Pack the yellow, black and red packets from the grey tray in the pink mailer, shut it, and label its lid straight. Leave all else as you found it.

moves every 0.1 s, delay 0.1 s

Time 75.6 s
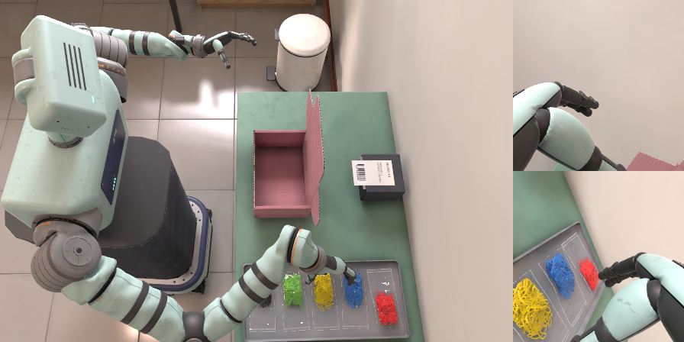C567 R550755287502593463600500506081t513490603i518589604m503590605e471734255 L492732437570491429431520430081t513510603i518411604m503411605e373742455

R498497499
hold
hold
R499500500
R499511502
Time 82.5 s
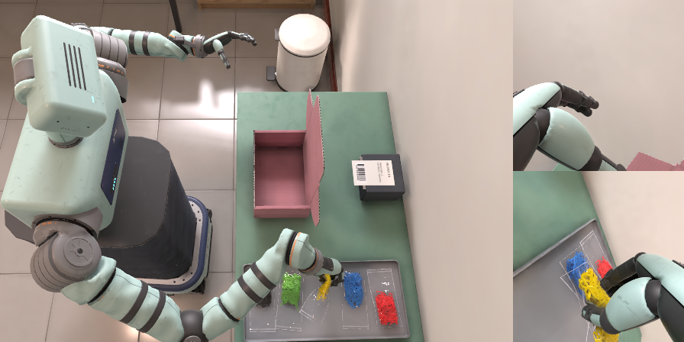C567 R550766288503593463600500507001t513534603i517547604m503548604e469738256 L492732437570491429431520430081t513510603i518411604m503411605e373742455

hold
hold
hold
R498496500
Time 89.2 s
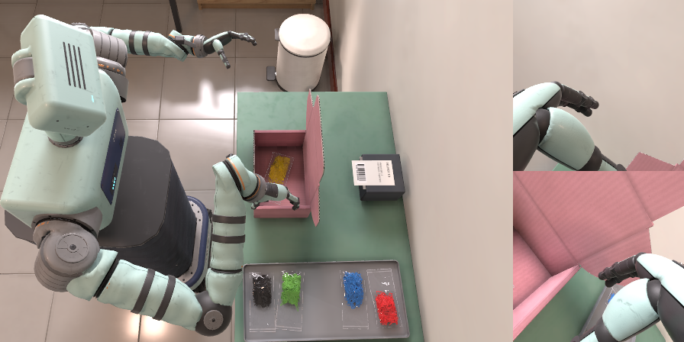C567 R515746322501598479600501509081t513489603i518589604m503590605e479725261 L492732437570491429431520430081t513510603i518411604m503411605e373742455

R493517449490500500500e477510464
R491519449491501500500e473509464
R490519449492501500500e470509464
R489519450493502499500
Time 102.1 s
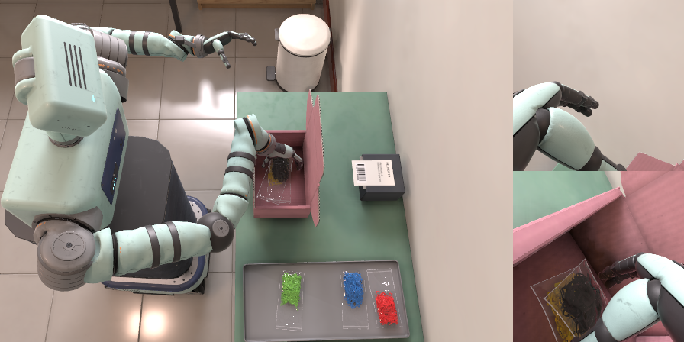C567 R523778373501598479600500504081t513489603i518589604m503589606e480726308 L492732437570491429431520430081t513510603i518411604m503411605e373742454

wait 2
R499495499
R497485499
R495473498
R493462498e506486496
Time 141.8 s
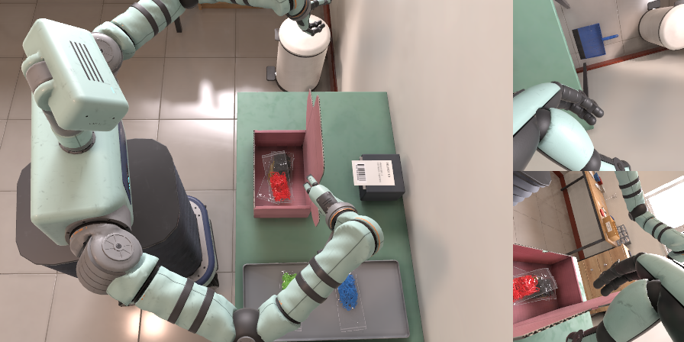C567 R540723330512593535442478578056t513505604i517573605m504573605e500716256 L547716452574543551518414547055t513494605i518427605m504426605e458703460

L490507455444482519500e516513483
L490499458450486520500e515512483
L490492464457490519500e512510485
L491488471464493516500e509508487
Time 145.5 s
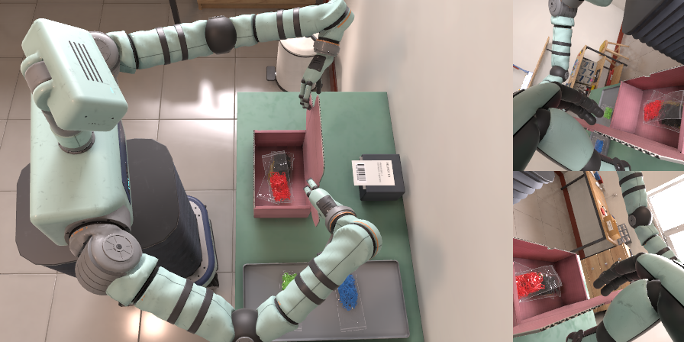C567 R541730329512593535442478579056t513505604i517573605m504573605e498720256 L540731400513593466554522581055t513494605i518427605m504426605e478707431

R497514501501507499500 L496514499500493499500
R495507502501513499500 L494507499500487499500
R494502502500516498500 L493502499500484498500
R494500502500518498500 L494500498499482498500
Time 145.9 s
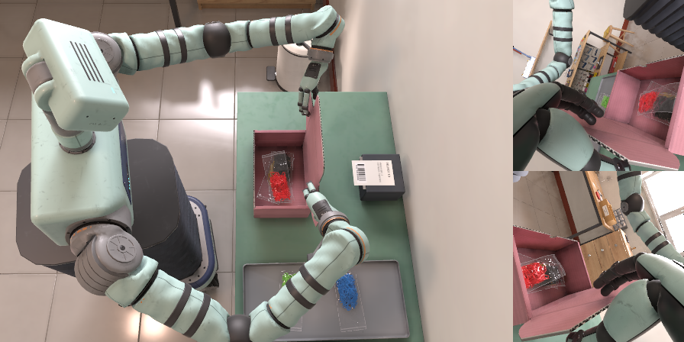C567 R541735330519592533456478587056t513505604i517573605m504573605e494726252 L539735399520593469540521589055t513494605i518427605m504426605e472718437

R494500502501519499500e489513492 L494500498499481499500
R494500503501518499500 L494500498499481499500
R495500503501518498500 L495500497499481498500
R495500503501519498500 L495500497499482498500
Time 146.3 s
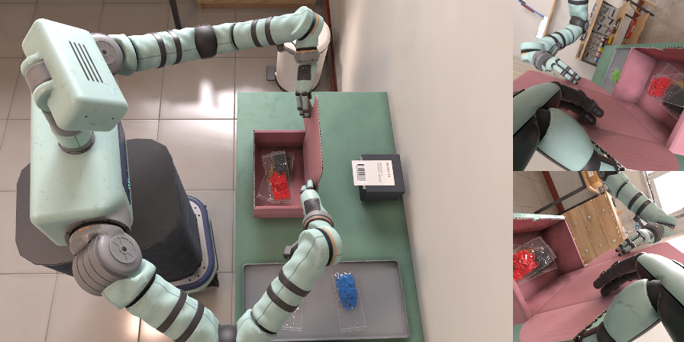C567 R539736330530592526482478596056t512505604i517573605m504573605e489730247 L537736398531592476513521597056t512495605i518427605m504427605e464728443

R494499504501519499500 L494500496499482499500t501499500
R494499505500518501500t502502501 L494500495499481500500t502499500m499500500e487517502
R494499505500519501500m499500500 L494500495499481501500e488515501
R494499506500519501500 L494500495499481502500e490512502
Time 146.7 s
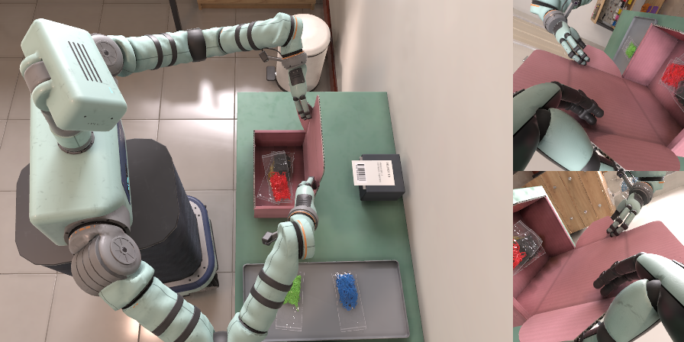C567 R537736332536592517510478597056t511504605i517573605m504573605e487730245 L535736397537592485485522596055t511495604i518427605m504428605e458735445

R494499507501519501500t503503500m499500500 L494500494499481502500t503498500m499499500
R494499507501519502500t502503500i500498500m499499500 L494499493499482502500
R494499509501518502500t501507500i500495500m500498500e506505513 L494499491499482502500
R494499511501518502500t501510500i500493500m500497500e508506517 L495499490499481502500t503499500m499498501
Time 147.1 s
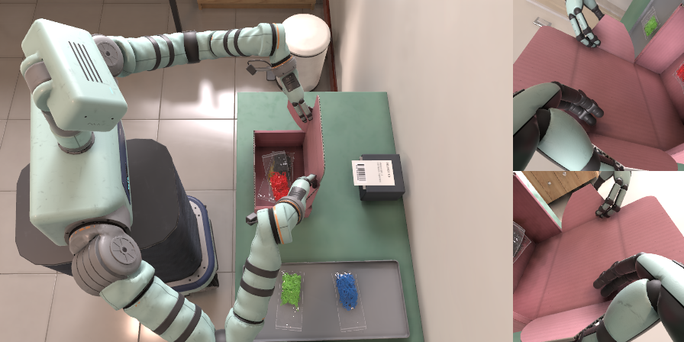C567 R534736335537593507538478590053t512506605i517571605m503571605e489731248 L533736394537593494458522588054t512494604i518427605m504428605e455738446

R494499513502519503500t501507500i500497500m500499500e510504520 L495499487498481503500
R495498515502518503500t501497500i500504500m500503500e512503524 L495499485498483503500t503500500
R496498519501514502500t501493500m500503500 L496499481498486502500m499498500
R496499521501509502500t501493500 L497499479499490501500
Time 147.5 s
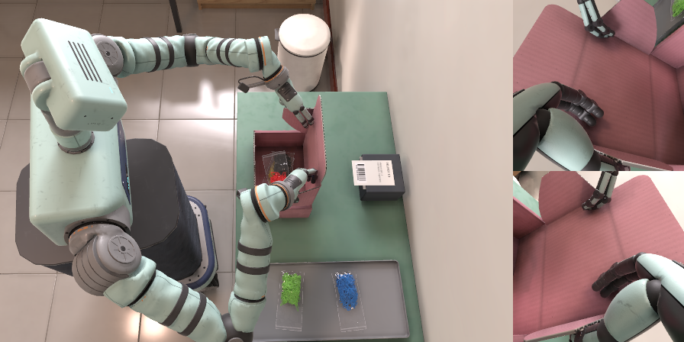C567 R533736341534594501560477577052t511507605i517571605m503572605e493733258 L531736388533594501436522574054t513494604i518427605m503428606e456739443

R497499514500505501500t502496500 L498498486t502500500
L498498495500499500500
Rt503500500m500501500 L498498499m501498499
Rt503502500 Lm501499499
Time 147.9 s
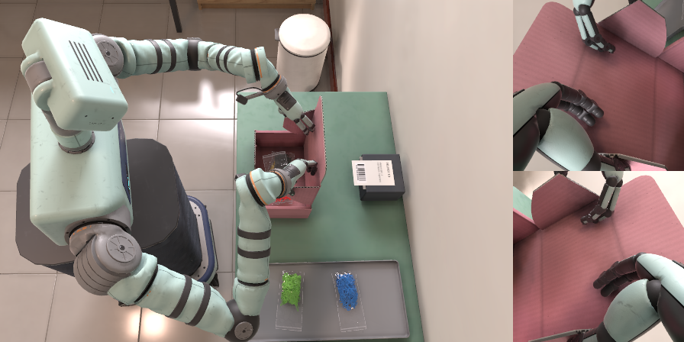C567 R532736344534594499564478574058t512502604i517573605m504573605e495733262 L531736384533594502433522571056t513495604i518427605m503426605e457739442

Rt503502500 Lm501500500
Rt503503500 Lm500501500
Rt503503500
Rt503503500m500501500 Lt501498501m500501500
Rt502502500i500499500m500499500 Li500503500m500502500
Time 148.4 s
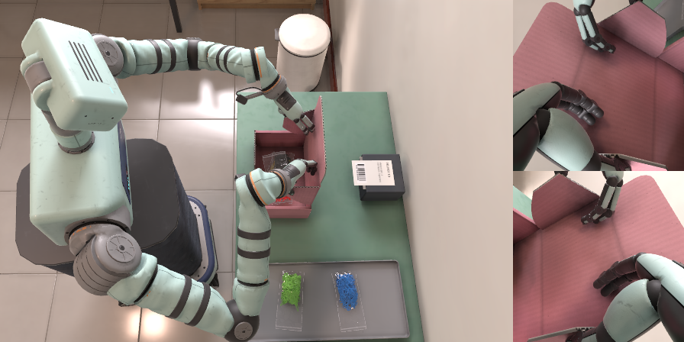C567 R532736344534594499563478574057t513504604i517573605m504573605e495733262 L531736384533594502433522571056t513495604i518427605m503426605e457739442

R498499500499494501500t500501500i500495500m500495500 L498499500501505501500t500498500i500506500m500505500
R496499500496487502500 L497499500503511502500t499500500
R495499499495483502500i500495500m500495500 L497499500504514502500t499501500i500506500m500505500
R495499499495482502500i500495500m500495500 L496499500504515502500t500501500i500505500m500505500e504495501
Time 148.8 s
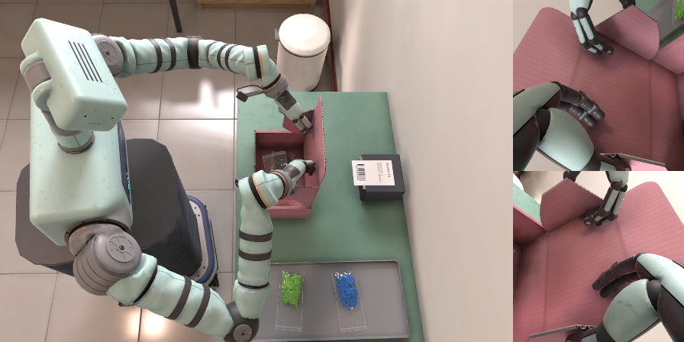C567 R531736344532595500554482583052t513504604i517568605m504569605e495731259 L530736384531595501441518579051t512496605i518432605m503431605e458737443

R495498499495483503500i500495500m500495500 L496499500504515502500i500505500m500505500
R495498499495483503500t500501500i500495500m500495500 L496499501504515502500t501500500i500505500m500505500
R495498500495483502500i500495500m500495500 L496498501504515502500i500504500m500505500
R495499500495483502500i500495500m500495500 L496498500504515502500i500504500m500505500
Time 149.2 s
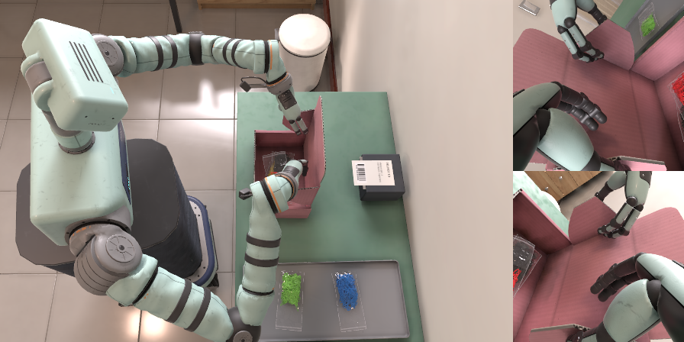C567 R529736344529596501530491595047t513503604i517563605m504563605e496727257 L529736385529596501461511591047t512498604i518439605m503437605e460734444

R495499499495483503500i500495500m500495500 L496499500504515502500i500504500m500505500
R495499499496483503500i500495500m500495500e503497504 L496499500504515502500i500504500m500505500
R497499499497489502500i500495500m500495500 L496499501504515502500t500499500i500504500m500505500
R498499499i500495500m500495500 L496499501504514502500i500504500m500505500
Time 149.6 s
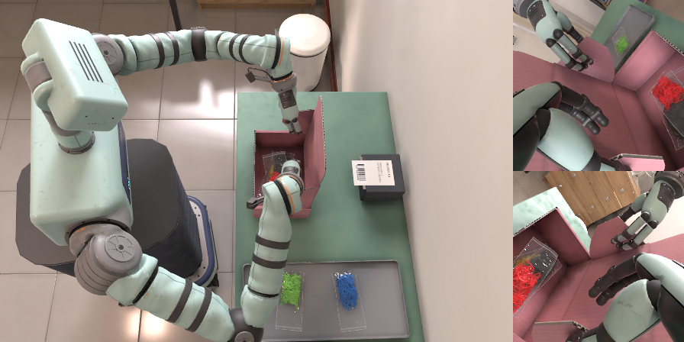C567 R528737344525597501505498600041t513503604i517557605m504557605e497725258 L528737385526597500483505598043t513498604i518443605m503443605e463729444

R498498499i500495500m500495500 L497498501503509501500i500504500m500505500
R499498498500500500500i500494500m500495500 L498498501i500504500m500505500
R499499498i500494500m500495500 L499499502i500504500m500505500
R498499498i500494500m500495500 L499499502500500500500i500504500m500505500
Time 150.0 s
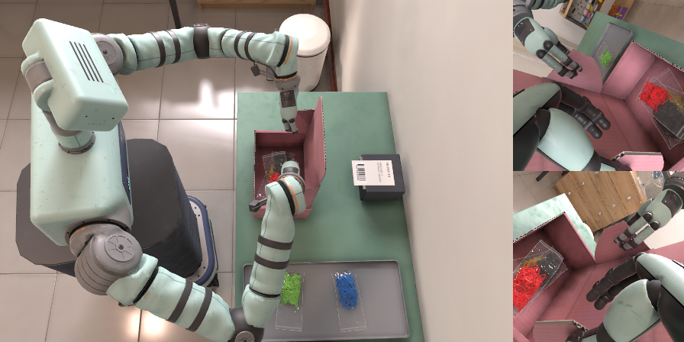C567 R527737343525597500504499600034t513503604i517549606m504550605e497725257 L527737385525597501494501600036t513498604i518448605m503449605e464728444

R498498498i500494500m500495500 L499498502i500505500m500505500
R499498498i500494500m500494500 L499498502i500505500m500505500
Rm500494499 L498498502i500505500m500505500
R499499498t501514500i500493497m500498498 Li500505500m500504500
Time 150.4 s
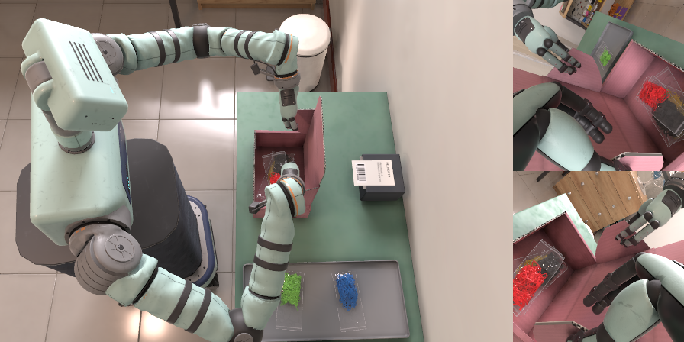C567 R527737342525597500504499600028t512504604i517544606m504545606e497725257 L527737386524597500494501600031t513498604i518453605m503455605e464728444

Rt502527497i499487493m500496496 L499499502t500495500i500501499m500500499
R499498498t503537492i499483489m500494495 L499499502t501486500i500506497m501502498
R499498498t502528492i499488492 L499498502t501474497i499511493m501505496
Rt502524491i498487493m501490497 L499498502t502466493i499516491m501509495
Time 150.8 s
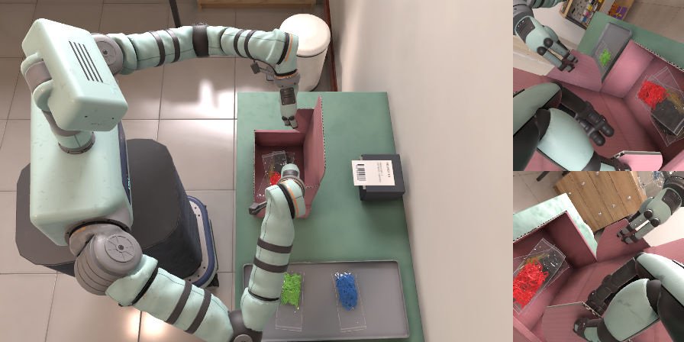C567 R527737341525597500504499600000t514524603i517534601m504538600e496725256 L527737387524597500494501600015t513487605i517461602m504459603e463728445

Rt502522492i498485492m501492499 Li499512493m500507496
R498498500t502523491i497484490m501492499 Lt502478492i498513495m500511497
Rt502526490 Li498515493m500508499
Rt503529488 Lt502478491i498516491
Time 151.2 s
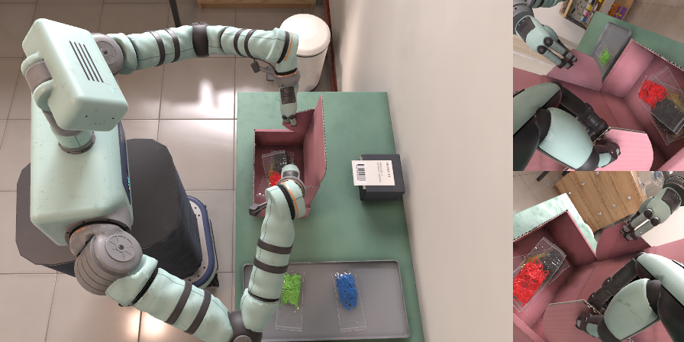C567 R527737341525597500504499600000t513523604i517532601m504533602e496725256 L527737388524597500494501600000t513476603i517466601m504466601e463727445

Ri498487491 Lt502474490
Lt503472488i498513491
Lt503472489
hold
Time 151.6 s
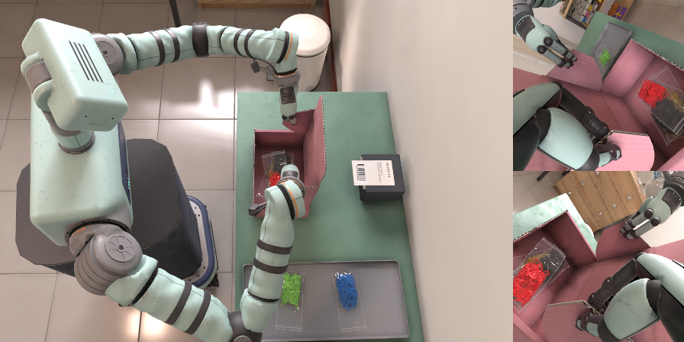C567 R527737341525597500504499600000t513523604i517532601m504533602e496725256 L527737387524597501494501600000t513478604i517468601m504467602e463727445

hold
R493502501500500495500i498486491m501494496 L492503500500500495500
R487506502500500491500 L486507501500501491500e484521503
R484508502500501490500 L484508501500501489500
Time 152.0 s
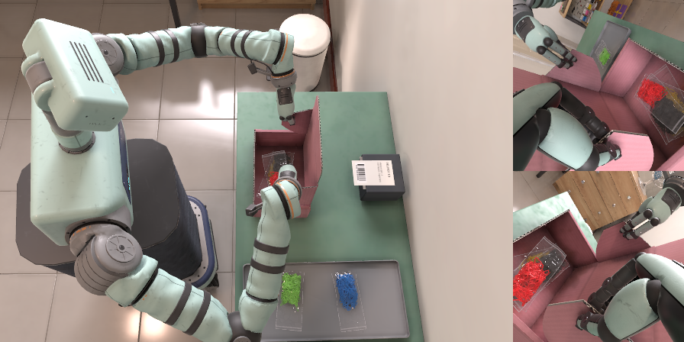C567 R525738341531595500504498600000t513523604i517533602m504533602e495727255 L524738388531595501494501600000t513478604i517468601m504467602e460732446

R484509502500501489500 L485510500499500489500
R485510501500500489500 L486511500499500489500
R487511500500499489500 L487512500500500489500
R488512500500500489500 L488512500500500489500
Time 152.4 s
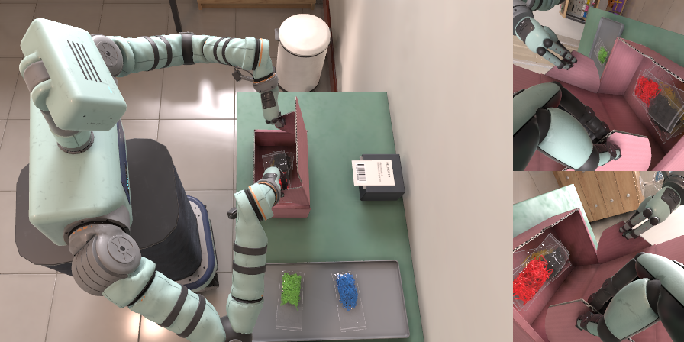C567 R519742342547588500504497600000t513523604i517533602m504533602e490734253 L519743388547588500495502600000t513478604i517468601m504467602e450742447

R488513501500500489500 L489513500500500489500
R489514501500500489500e483524501 L490514500500500489500m501506496
R490514500500500489500 L490514500500500489500
R491515500499500488500 L491515500499500489500e472526487
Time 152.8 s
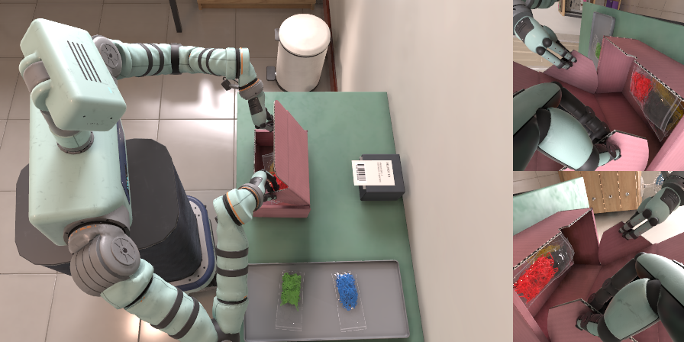C567 R515748342562579501503496600000t513523604i517533602m504533602e483743252 L514748388562579501495503600000t513478604i517468601m504467602e439753444

R492515500499500488500 L492515499499501489500e470525485
R492515500500500489500m501493495 L493515499500500489500
R493516500500500489500 L493515500500500489500
R494517500500500489500 L494516500500500489500
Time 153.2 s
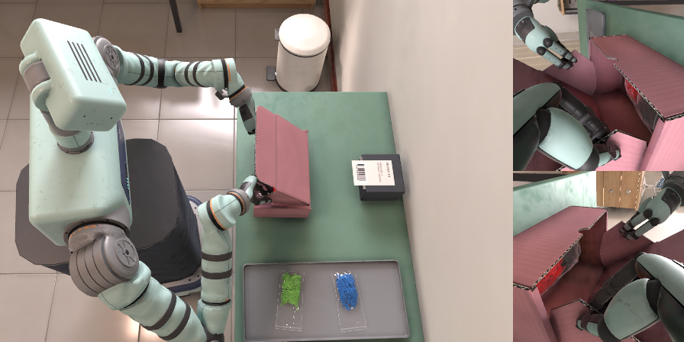C567 R512755342575567500503496600000t513523604i517533602m504533602e473751251 L512755388574567500496504600000t513478604i517468601m504467602e425762438

R495515500500500489500 L495515500500500489500
R497509500 L497508500
R498503500500500498500 L498502500500500498500
hold
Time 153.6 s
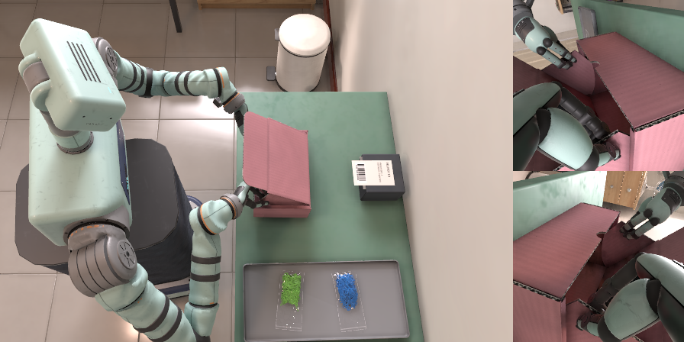C567 R511759342581558500503496600000t513523604i517532602m504533602e468754250 L511759388581559501496504600000t512478604i517468601m504467602e417766435

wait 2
Lt504473489i498514490
L500499499
Rt505528488i497485490 L500499498
hold
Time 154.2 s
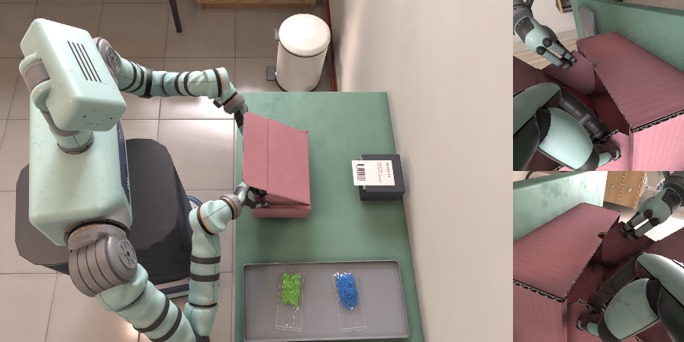C567 R511759342581558500503496600000t513523604i517532602m504533602e467754250 L511759388581559501496504600000t513478604i517468601m504468602e417766434

hold
hold
R500499501 L499499501
R501499503501499500500 L499499502500499500500 B499500497
R502499505501498500500 L499499504 B498501493
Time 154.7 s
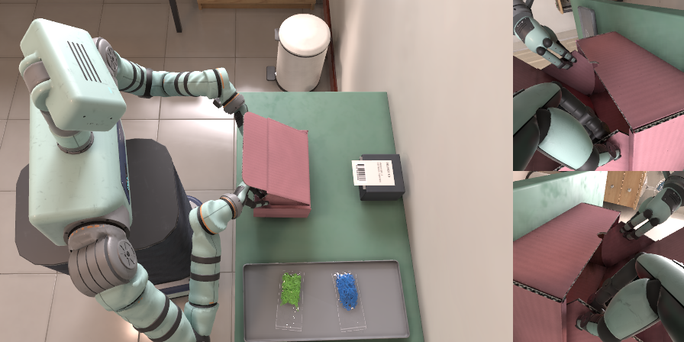C567 R511759342581558500503496600000t514523604i517532602m504533601e467754250 L511759388581559501496504600000t513478604i517468601m504468602e417766434

R502499506500498500500 L499499507500498501500 B497502489
R503499509500497501500 L499499510500497501500e496501499 B497502486
R504499512500496501500 L498499511500496500500e494502499 B496502484
R504499512500496500500 L499499511500496500500e494501502 B495503482
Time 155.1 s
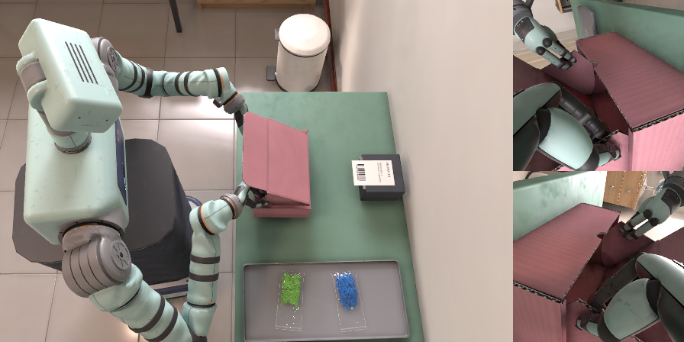C567 R511759342581559500502496600000t514523604i517532602m504533601e465753250 L511759388581559501496504600000t513478604i517468601m504468602e417766435

R505499513500496500500 L498499512499496500500e494500503 B495503480
R505499514500496500500 L498499514499496500500e493500503 B495503479
R505499514501495500500 L498499514500496500500t505473489i497515490m501507495e494499503 B495504479
R505499513501495500500 L498499513500496500500e494499502 B495504479
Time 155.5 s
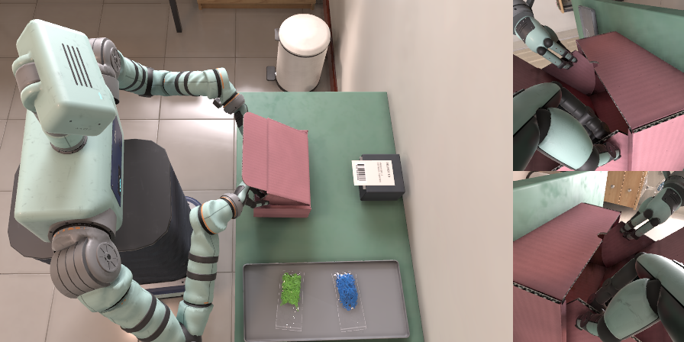C567 R511759342581558500502496600000t514523604i517532602m504532601e462753251 L511759388581559501496504600000t513478604i517468601m504467602e418766436

R504499513500496501500 L499499512500496500500 B495503480
R504499511500497501500 L499499511500496500500 B495502482
R504499509501497500500 L499499509500497501500 B496502485
R502499507501497500500 L499499507500498501500 B497502488
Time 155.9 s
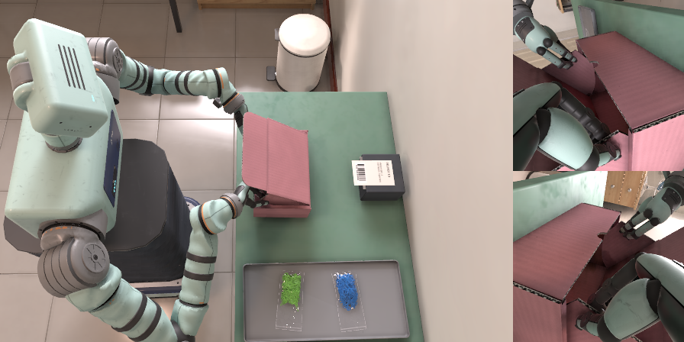C567 R511759342581558500503496600000t514523604i517532602m504533601e458751251 L511759388581559500496504600000t513478604i517469601m504468602e418766437

R501499506500498500500 L499499505500498500500 B498501491
R501499503 L499499503 B499501495
R500499501
hold
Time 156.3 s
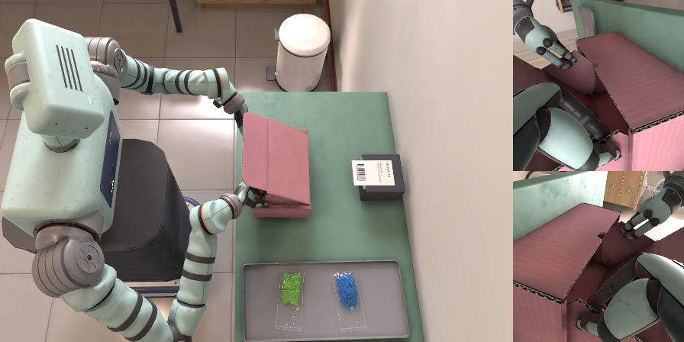C567 R511759342581558500503496600000t514523604i517532602m504532601e457751251 L511759388581559501496504600000t513478604i517469601m504468602e418766438

hold
R499499500500500500500t504526490i497487491 Lt505474492i498514491m501506496
Rt502512497i499494496m500497498 Lt502488497i499506496m500503498
Rt500499500i500501500m500501500 Lt500500499i500499500m500499500
Lt500501499
Rt500499500i500501501m500502500 L499498500t500501500i500498501m500498500
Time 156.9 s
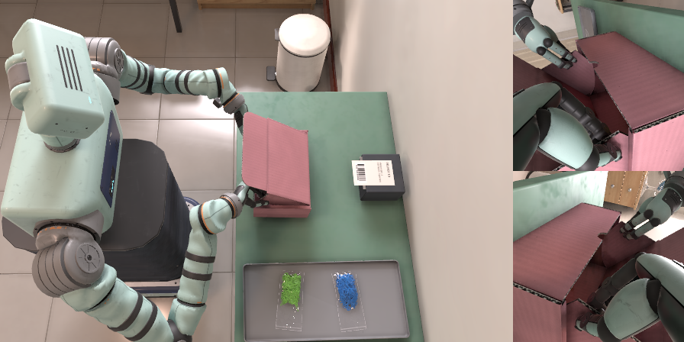C567 R511759342581558500503496600000t514521604i517533602m504533601e457751251 L511759388581559501496504600000t513480604i517468601m504467602e418766438

Rt500499499i500502501m500503500 Lt500501500i500498501m500497500
Rt501497499i500503501m500504500 Lt501502499i500497501m500496500
Rt500493500i501516502m499516503 Lt501506500i501483503m499484503
Rt500491501i501525503m499519503 Lt500510501i501473504m499475504
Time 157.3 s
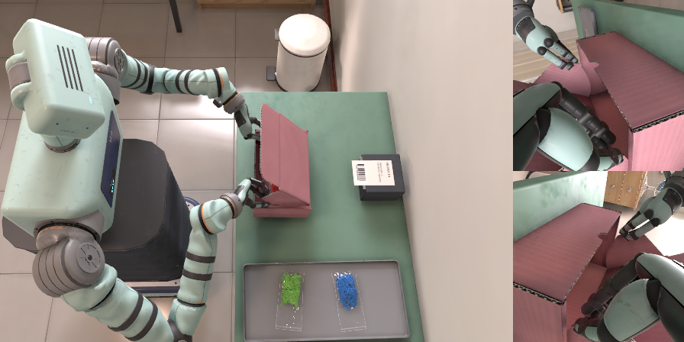C567 R511759342581558500503496600005t514518603i517534602m504537601e457751251 L511759388581559501496504600005t513482603i517465602m504463602e418766438

Rt499495501 Lt500513501i501475503m499474503
Rt499500500i500514500m500513501 Lt500515501i500479501m500477501
Rt499504500i500506500m500508501 Lt500517500i500478499m500480500
Rt500505500i500503500 Lt500515499i500478499m500481500
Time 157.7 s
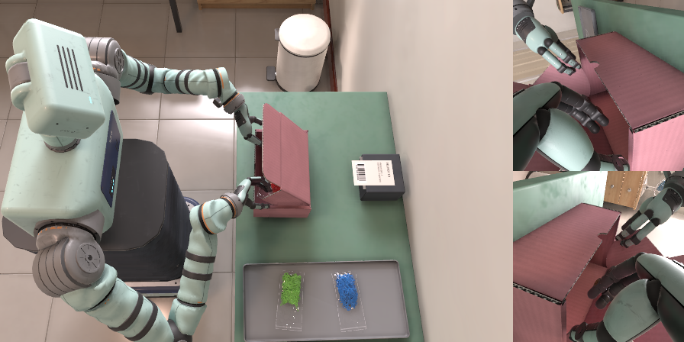C567 R511759342581558500503496600032t513513604i518558605m503557604e457751251 L511759388581559500496504600050t513498605i518436606m503434605e418766438

Rt500504500 Lm500486499
Rt500503500 Lt500503500m500492500
Rm500501500 Lt500499500
Lt500497501
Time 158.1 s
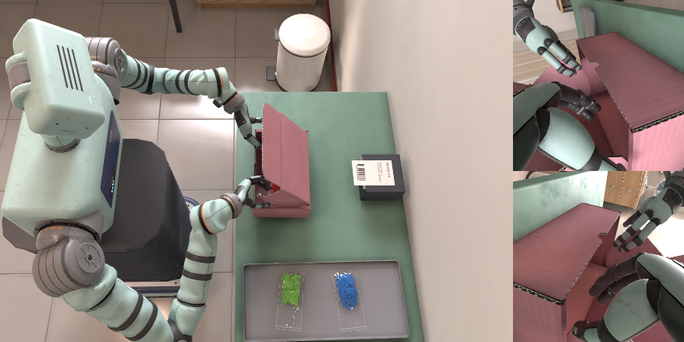C567 R511759342581558500503496600030t513518604i518560605m503560605e457751251 L511759388581559500496504600079t513509604i518417605m503417605e418766438

Lt500497501
hold
L495495500t500498500
R499498499 L489490500
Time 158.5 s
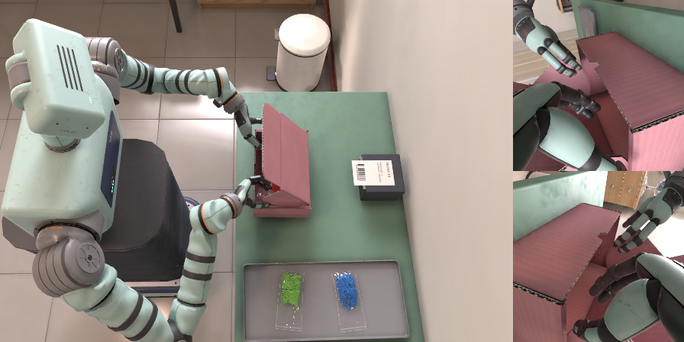C567 R511759342581558500503496600030t513518604i518560605m503561605e457751251 L510759388581559500496505600076t513506605i518417605m503416606e418766438

L485487500
L485486500
R495495500 L490484505
R489489500 L496481513
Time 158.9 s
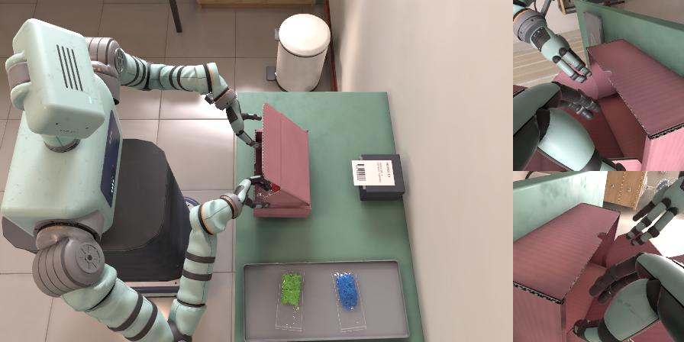C567 R510758342581558500503496600030t513518604i518560605m503561605e457751251 L505752390581559501496504600076t513505604i518417605m503416606e417764442

R486486500 L497478515498497503500e510489515
R485486500 L495475512496494508500e516487515
R489485495 L493473508494492512500e522483517
R495482487 L492474505493491513500
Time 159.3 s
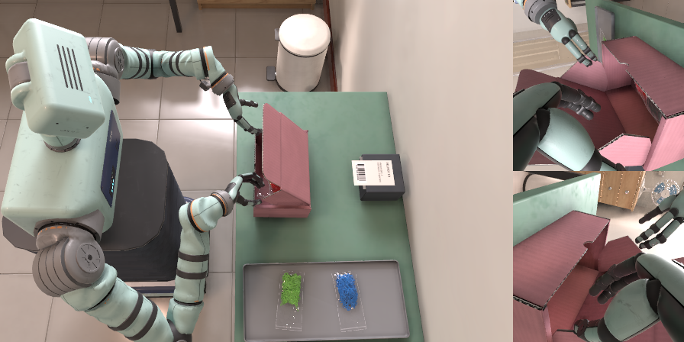C567 R505752341581558500503496600030t513518604i518560605m503561605e457751251 L502743394574568503488509599076t513505604i518417605m503417606e423758449

R494481497502502502500 L493475503494490514500
R488481517505504505500 L493476502494491514500
R484483534507505507500 L492477503493491514500
R481485544508506508500 L492477504493491515500
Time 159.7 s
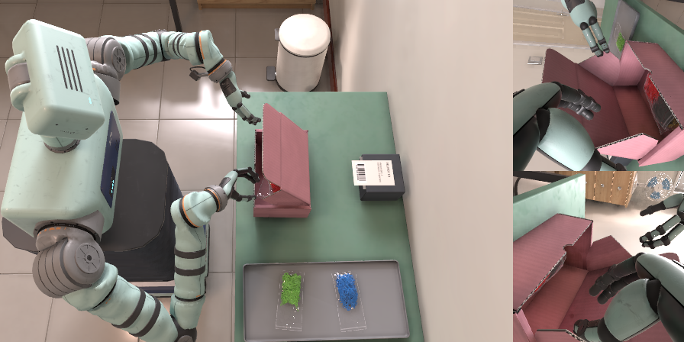C567 R500745347577564500508490599030t513518604i518560605m503561605e461753261 L499733396557582505471515595076t513505604i518417605m503417606e433745459

R480486547508506508500 L493476503494491515500e520465517
R480486548509506508500e503508563 L493476502494491514500e517465515
R480486547509507508500e510496556 L493477502495491514500e514464514
R481484546509508508500e517484549 L494478502495491515500
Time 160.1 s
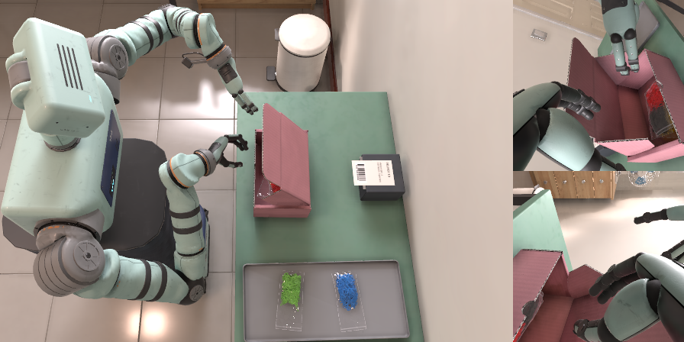C567 R492740368568573501520480596030t513518604i518560605m503561605e463756288 L495724397537593504455514588076t513505604i518417605m503417606e440729467

R484480544510508508500e515479546 L496478502495491515500
R488476540512509507500e512478543 L497478502496491515500
R495469528514510505500e514476531 L498479502496490515500
R505462514515510502500e518474517 L499479503496490514500
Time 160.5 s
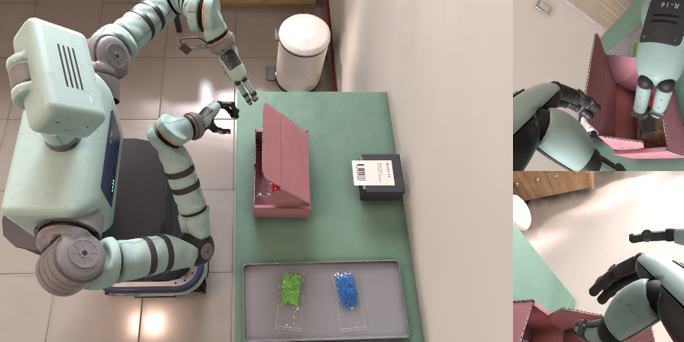C567 R486730386560580505537467587030t513518604i518560605m503561605e469746307 L494715399514599501439508579076t513505604i518417605m503417606e444712471

R514460498515509500500e524471499 L501479503497490514500
R520461484515508498500e529469483 L504480503498489514500
R520465480515509498500e526471478 L507481503498489514500
R517471483515510500500e519476482 L509482504499488513500
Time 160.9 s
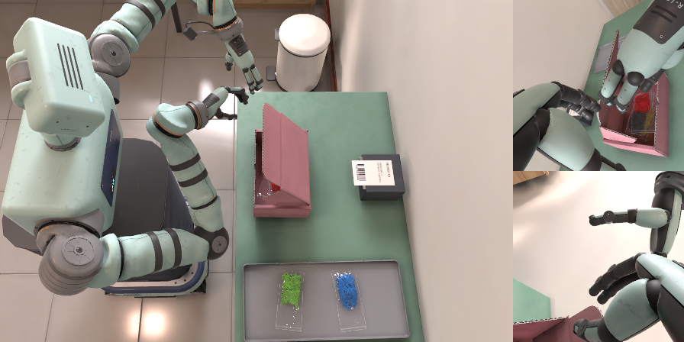C567 R494714382562577514548449571030t513518604i518560605m503561605e479734304 L495707401492600497427496568076t513505604i518417605m503417606e447698471

R512479488515510502500e514480487 L511483506500487512500
R509484492515510503500e511484490 L514484507500487512500
R507488494514511503500e508486494 L518487506500487511500
R505490495514511504500e505488498 L522491505501486510500
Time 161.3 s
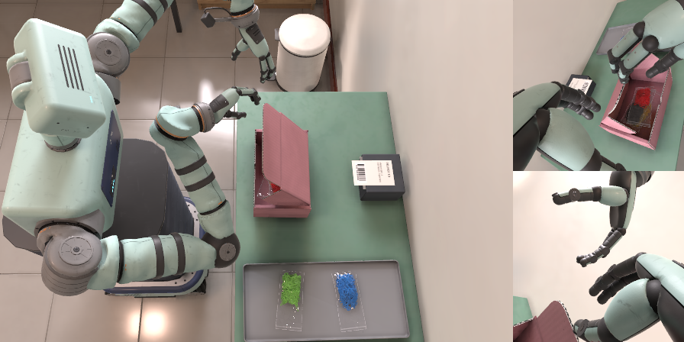C567 R499707379561576522560438550030t513518604i518560605m503561605e484726300 L501701404474596493417481552076t513505604i518417605m503417606e452690468

R503493496514511505500e500498503 L523497502501486510500
R502495497514510505500 L522502499500486510500
R502496498514510505500 L521507498499485510500
R502496498513511505500 L521511496498485510500
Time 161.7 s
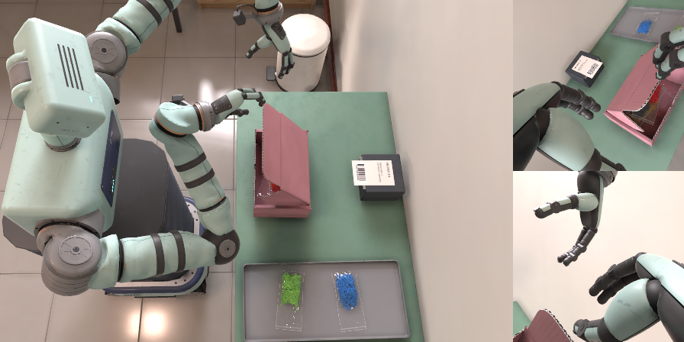C567 R501705378558576529572435525030t513518604i518560605m503561605e482729304 L511701404460591485412467533076t513505604i518417605m503417606e459687463

R502497498513511505500 L521516494498486510500
R503499498514511504500 L521519492498486510500
R506505498510508503500e496507501 L520523490498485510500
R509512498505504501500e503502489 L520526489497486509500
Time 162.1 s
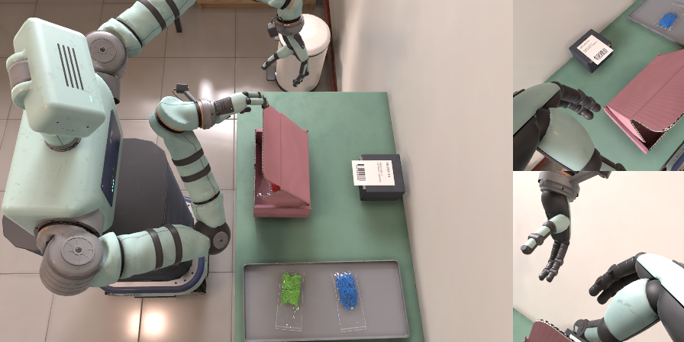C567 R503705378557575534579438502030t513518604i518560605m503561605e478734308 L521710402450582472413452515076t513505604i518417605m503417606e465689458

R508511498e504501488 L520529488496486509500
R503504498e502500494 L520531487496486510500
R499500499500500500500e501499498 L519533486496486510500
Re501498499 L518534485496486509500
